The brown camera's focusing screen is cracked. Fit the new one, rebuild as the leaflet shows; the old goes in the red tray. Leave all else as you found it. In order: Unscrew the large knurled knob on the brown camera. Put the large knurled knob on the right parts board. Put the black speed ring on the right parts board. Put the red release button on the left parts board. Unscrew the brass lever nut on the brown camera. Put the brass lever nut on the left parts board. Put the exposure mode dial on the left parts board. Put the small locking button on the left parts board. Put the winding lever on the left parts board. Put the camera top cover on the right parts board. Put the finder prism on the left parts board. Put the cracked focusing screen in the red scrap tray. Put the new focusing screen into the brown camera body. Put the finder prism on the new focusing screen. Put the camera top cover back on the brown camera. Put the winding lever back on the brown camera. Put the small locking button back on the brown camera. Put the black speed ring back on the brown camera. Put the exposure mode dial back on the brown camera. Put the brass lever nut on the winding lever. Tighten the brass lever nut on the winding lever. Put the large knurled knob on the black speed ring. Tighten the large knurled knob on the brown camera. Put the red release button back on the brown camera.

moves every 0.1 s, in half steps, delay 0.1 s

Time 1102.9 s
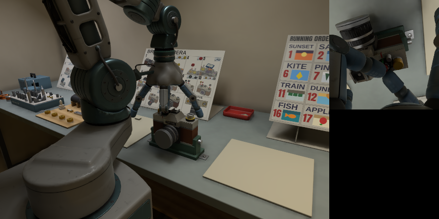C520 R498559399500600500509500600001t500490627i602500654m500510628r398500653e450463355

R500502500
R500500500e493498508
R500498500i499500500r501500501e490498510
Re493498508
R500498500
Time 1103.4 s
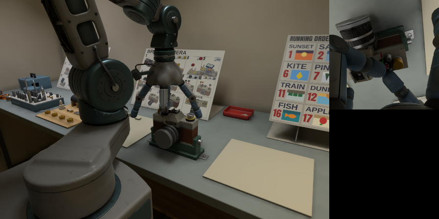C520 R498559399500600500509500600001t500490627i598500655m500510628r402500655e449463356

hold
hold
Rt500503497m500495496
Rt500500499m500500499
Rt500498500m500502500
R500498500t500495500m500505500
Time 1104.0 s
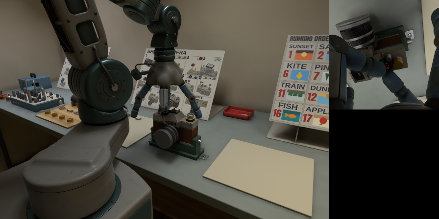C520 R498559399500600500509500600001t500490628i598500655m500510628r402500656e449463357

Rt500493500i508500496m500508500r492500496
Ri514500492m500506500r485500491
Ri515500491r485500491
Ri514500491r486500490
R500492500i511500492r488500491
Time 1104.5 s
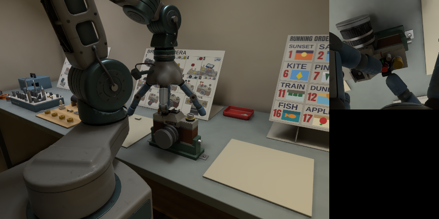C520 R498559399500600500509500600016t500483627i611500648m500517628r389500648e449463357

R500480500i509500493r490500492e485500504
R499462498i508500494e476500501
R499440498r496500496e474504493
R502442499r497500498e478504495
R502468499i501500499e483498511
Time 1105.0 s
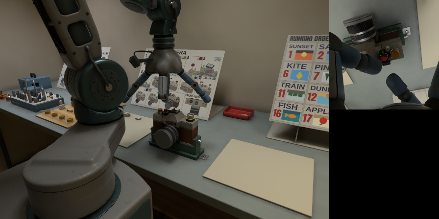C520 R498549399500600500509500600016t500483627i623500639m500518628r377500639e444463356

Re486492524
Re487490526
Re489492521
Re489492519
hold
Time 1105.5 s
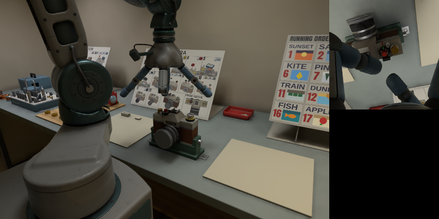C520 R498547399500600500509500600016t500483627i624500638m500518628r376500638e440462361

Re494494512
hold
R499488498t500491500m500509499
R502460493t500480510m500521512
R503436488t500475525m500527528
